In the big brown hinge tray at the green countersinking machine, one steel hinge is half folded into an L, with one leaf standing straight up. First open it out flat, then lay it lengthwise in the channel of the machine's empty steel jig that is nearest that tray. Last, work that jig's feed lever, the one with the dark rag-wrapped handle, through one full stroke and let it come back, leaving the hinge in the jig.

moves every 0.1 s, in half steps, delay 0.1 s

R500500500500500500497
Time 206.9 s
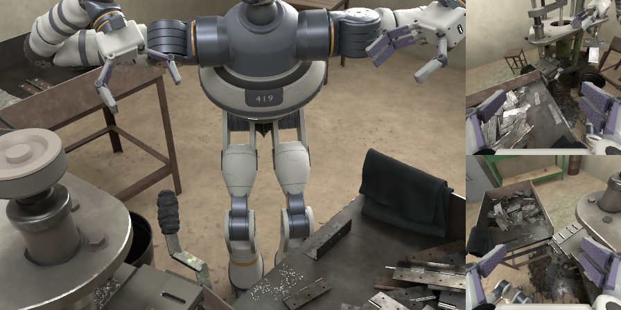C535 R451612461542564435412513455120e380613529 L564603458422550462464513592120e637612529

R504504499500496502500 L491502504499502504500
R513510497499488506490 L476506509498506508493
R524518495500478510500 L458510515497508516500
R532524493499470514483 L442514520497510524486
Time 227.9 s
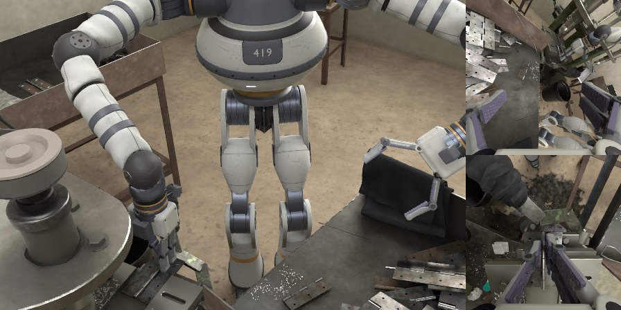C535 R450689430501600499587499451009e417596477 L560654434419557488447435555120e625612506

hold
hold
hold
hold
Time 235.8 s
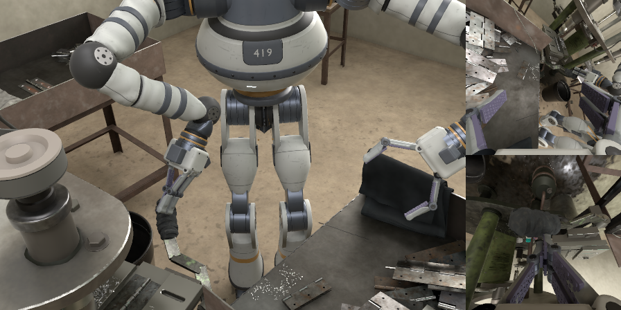C535 R449681461456571445578500437000e425599474 L560654434419557488447435555120e625612506

R507468487507500497540
R493454494504500499540
R480428500502500500540
R472400504505506505540
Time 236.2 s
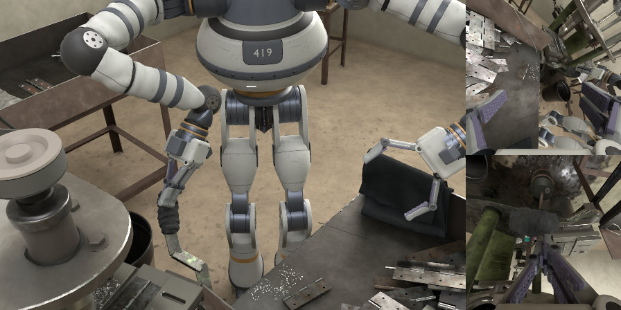C535 R450671459457574448578500437000e420589476 L560654434419557488447435555120e625612505

R468392505510512508540e463422529
R468396505514516509540e466428533
R472410506517514508540e470440532
R483442504511508505540e485460523
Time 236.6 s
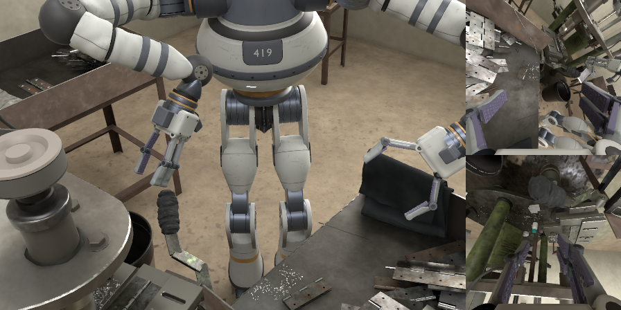C535 R445654460452575455574507433058e414577480 L560654434419557488447435555120e625612505

R493478503505504503538
hold
R500500500
hold
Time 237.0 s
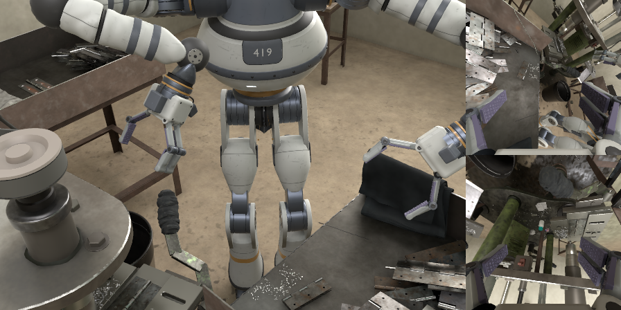C535 R443646460449576460571511431120e412572483 L560654434419557488447435555120e625612506

hold
hold
hold
hold
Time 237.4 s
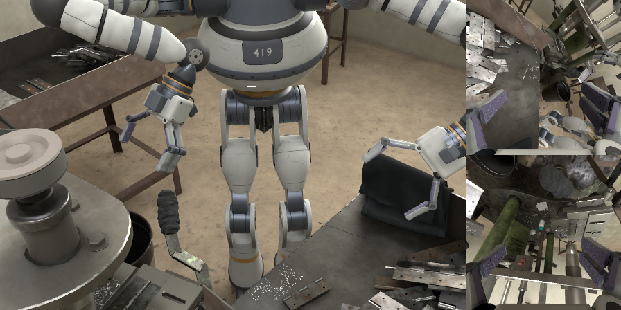C535 R443646460449576460571511430120e412572483 L560654434419557488447435555120e625612506

hold
hold
hold
hold
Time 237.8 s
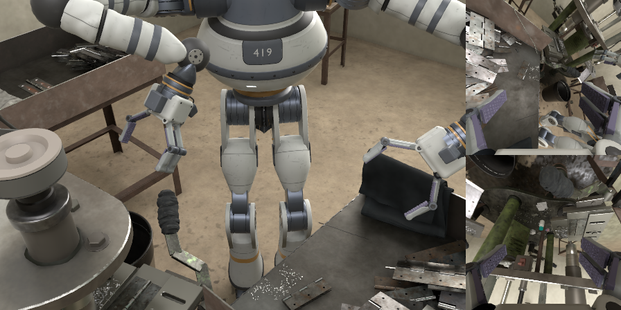C535 R443646460449576460571511430120e412572483 L560654434419557488447435555120e625612506

done
